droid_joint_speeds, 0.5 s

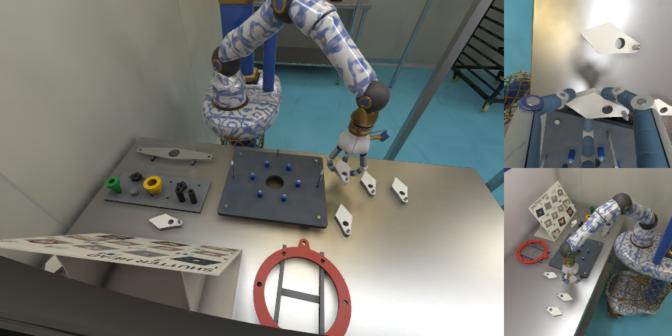R joints -60 44 -7 81 7 56 63, 368 450 70, -2 0 -100, 98 -22 -2, 47, tips 0 -30 146, 28 15 146, -29 17 146. Torso joints 558. Base. Camera 924 245 620, -67 -12 -73, -16 99 -1

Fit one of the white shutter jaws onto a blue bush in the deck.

[0.35, -0.27, 0.07, -0.05, -0.10, 0.44, -0.72, 0.77, 0.000, 0.000, 0.000, -0.001, 0.002, 0.000, 0.000, 0.000, 0.000, 0.000, 0.000, 0.000, 0.000]
